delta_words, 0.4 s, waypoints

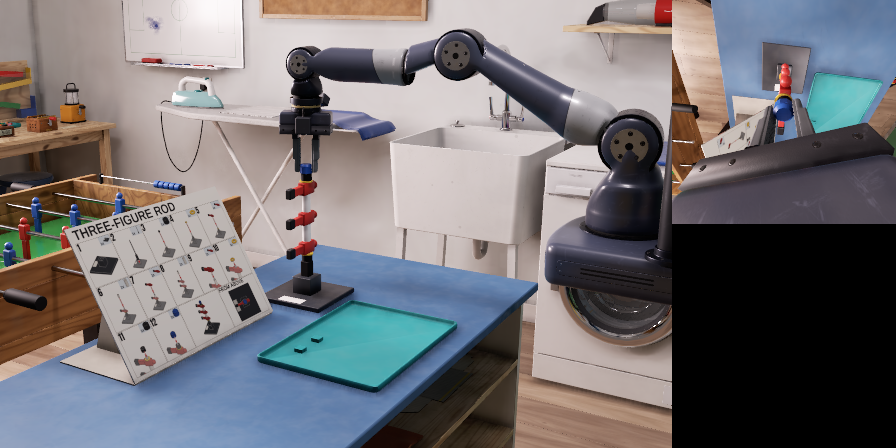R -65 362 1835, 0 100 0, 99 1 -13, 27. Base. Camera 1407, 0 26 97, 100 0 0

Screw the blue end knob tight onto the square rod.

R right 0 tipnear 1 cw 52 close 10 B500500500
